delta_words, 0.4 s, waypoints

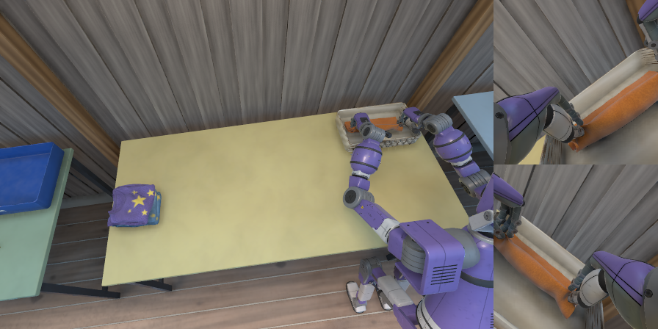R 708 1086 824, -4 97 22, -20 -22 95, 1, tips 15 37 125, 22 52 126, 5 53 126, -13 47 122. L 501 1100 825, -1 95 32, 2 32 -95, 0, tips 17 -38 125, 23 -54 126, 3 -51 125, -13 -47 122. Base. Camera 1943, -5 87 49, 100 6 0

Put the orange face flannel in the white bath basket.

R right 1 down 21 near 12 tipnear 4 tipright 1 close 1t505536482i496477489m500488493r500500500 L right 1 down 14 near 8 tipnear 3t503466483i496523489m502510495r500499500
